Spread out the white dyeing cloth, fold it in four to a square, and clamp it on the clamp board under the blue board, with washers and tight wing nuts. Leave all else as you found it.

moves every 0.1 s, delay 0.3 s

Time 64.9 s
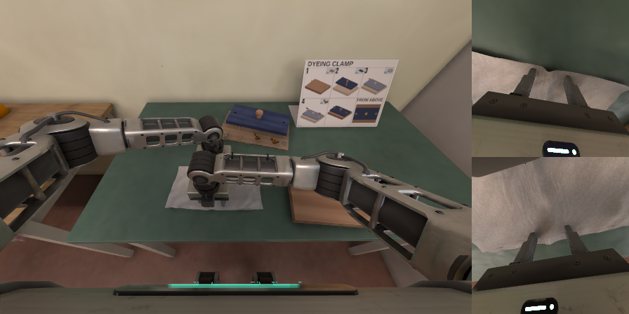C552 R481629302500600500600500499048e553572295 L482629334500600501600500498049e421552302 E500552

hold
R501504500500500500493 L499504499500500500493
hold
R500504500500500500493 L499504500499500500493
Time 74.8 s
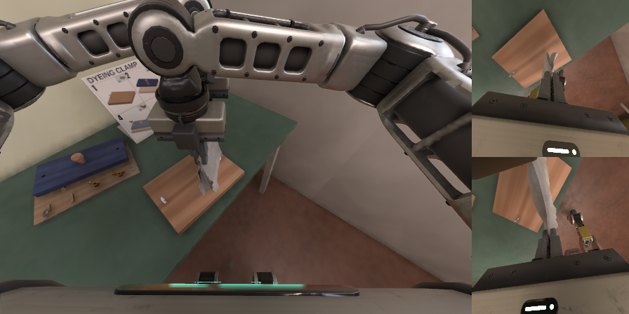C552 R484568302500600500600500495003e555524307 L485568334500600500600500495003e420523307 E502552

E587500
E554500
hold
hold
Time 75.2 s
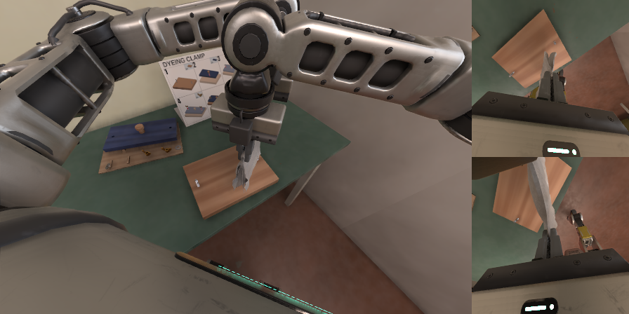C552 R516568302500600500588500452003e582524276 L531568330500600500588500452003e460523334 E528552

hold
hold
hold
hold
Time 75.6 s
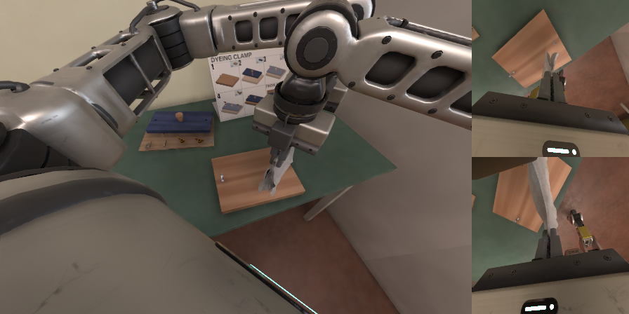C552 R522568300500600500583500444003e586524268 L540568327500600500583500444003e469523338 E533552

hold
hold
hold
R501500501500499500500 L500500502500499500500
R507502505500491500500 L499502509500491500500
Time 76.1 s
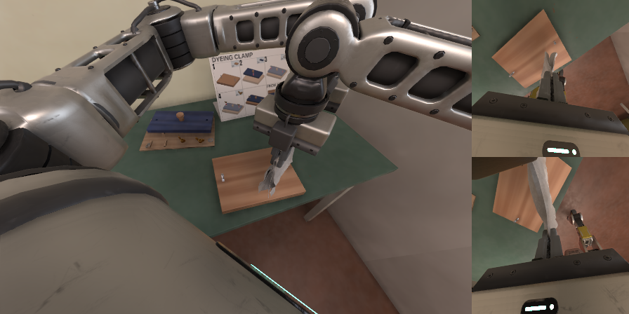C552 R522568300500600500583500444003e586524268 L540568327500600500583500444003e469523338 E533552

R515504509500483500500 L497504517500483500500
R518506512500479500500 L496506521500479500500
R518506513500478500500 L496506522500478500500
R518505514500478500500 L496505521501478500500
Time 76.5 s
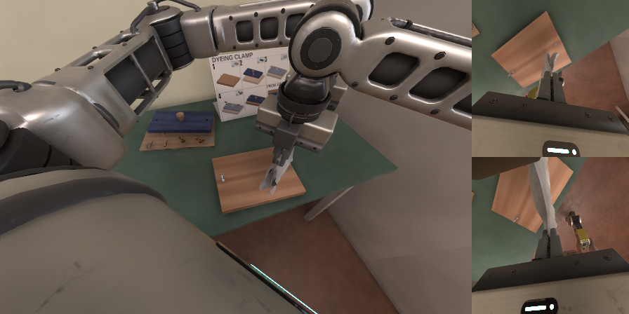C552 R525569302500600500589500455003e587525267 L539569331500600500590500456003e468524338 E533552

R520505515500478500500 L496505520501479500500
R520505516501478500500 L495505519500479500500
R519506518501478500500 L495506518500478500500
R517507518500478500500 L495507517500478500500
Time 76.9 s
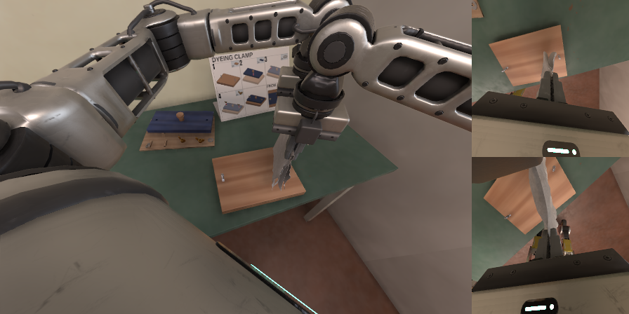C552 R534571309500600500599500487003e590526265 L538571340500600500599500487003e466525338 E533552

R515510517500479500500 L496511515500480500500
R510520512501486499500 L496520510500487500500
R503530506500494499500 L494530505500494500500
R494537500500498500500e497516501 L491536501
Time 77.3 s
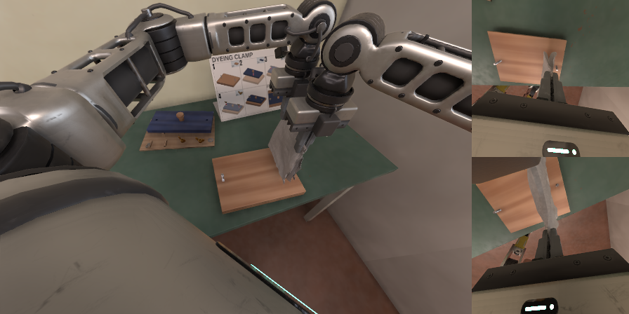C552 R542575317500600500598500521003e591528265 L535575348500600500598500521003e464526339 E533552

R487538497e495516502 L487538497
R480537495 L480538495
R474535494 L475535494
R471531493 L471531493
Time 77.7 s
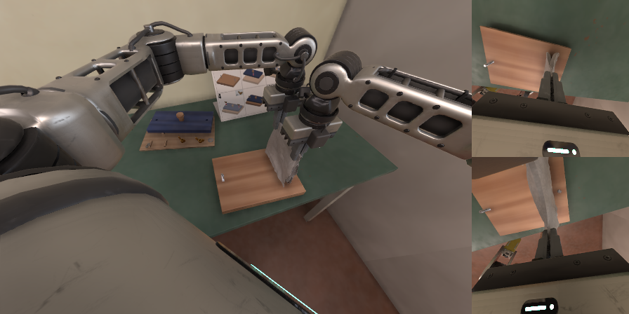C552 R540589317500600500597500524003e590535265 L532589348500600500597500524003e460533339 E533552

R470528492 L470529492
R470525492 L470526492
R470523493 L470523492
R470520493 L470520493
